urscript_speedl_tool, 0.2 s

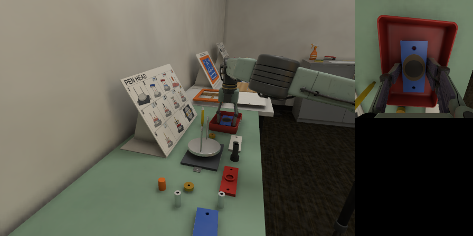R 224 360 842, 0 100 0, 94 0 -34, 58. Camera 1186, -1 38 92, 100 2 0

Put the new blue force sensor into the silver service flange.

speedl(in_tool([0.001, -0.001, -0.020, 0.00, 0.00, 0.00]), a=5)
rq_move(132)
